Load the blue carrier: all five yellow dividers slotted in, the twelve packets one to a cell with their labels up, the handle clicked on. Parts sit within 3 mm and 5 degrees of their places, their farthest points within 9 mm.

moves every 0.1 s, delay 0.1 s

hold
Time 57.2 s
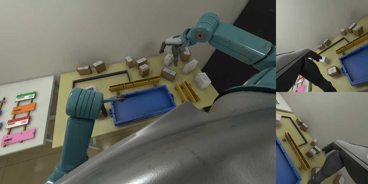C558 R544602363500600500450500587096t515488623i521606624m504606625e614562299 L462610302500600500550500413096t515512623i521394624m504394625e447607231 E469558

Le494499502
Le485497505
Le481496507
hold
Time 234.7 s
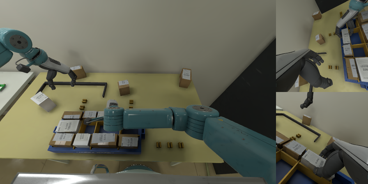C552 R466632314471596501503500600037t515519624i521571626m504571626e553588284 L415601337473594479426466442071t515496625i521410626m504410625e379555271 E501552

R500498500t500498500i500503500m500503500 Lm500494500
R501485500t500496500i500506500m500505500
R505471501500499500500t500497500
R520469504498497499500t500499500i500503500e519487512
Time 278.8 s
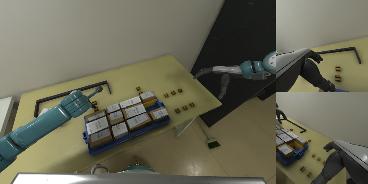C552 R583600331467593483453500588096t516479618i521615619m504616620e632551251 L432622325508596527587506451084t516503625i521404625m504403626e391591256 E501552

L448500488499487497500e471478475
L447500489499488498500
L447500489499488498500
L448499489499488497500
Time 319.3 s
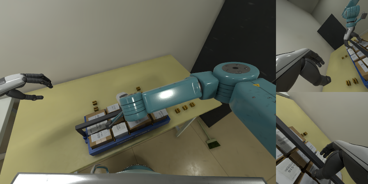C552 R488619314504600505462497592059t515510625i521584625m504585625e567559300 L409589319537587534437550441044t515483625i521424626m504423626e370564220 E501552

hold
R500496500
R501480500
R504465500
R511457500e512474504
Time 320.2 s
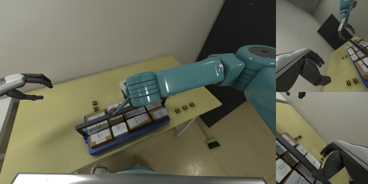C552 R498596313504600505461497592060t515509625i521584625m504584625e580545300 L409589319537587534437550441044t515483625i521424626m504423626e370564220 E501552

R522483499e524489495
R511491500
hold
hold
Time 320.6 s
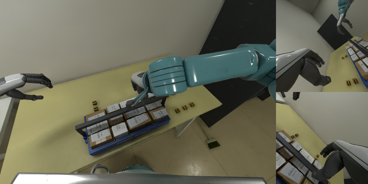C552 R506589313504600505461497592060t515509625i521584625m504584625e586542298 L409589319537587534437550441044t515483625i521424626m504423626e370564220 E501552

hold
hold
hold
hold
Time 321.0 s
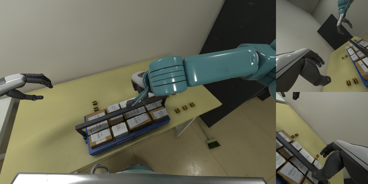C552 R506590313504600505462497592060t515509625i521584625m504584625e586542299 L409589319537587534437550441044t515483625i521424626m504423626e370564220 E501552

hold
hold
hold
hold
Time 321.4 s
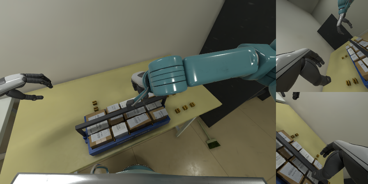C552 R506590313504600505462497592060t515509625i521584625m504584625e586542299 L409589319537587534437550441044t515483625i521424626m504423626e370564220 E501552

done
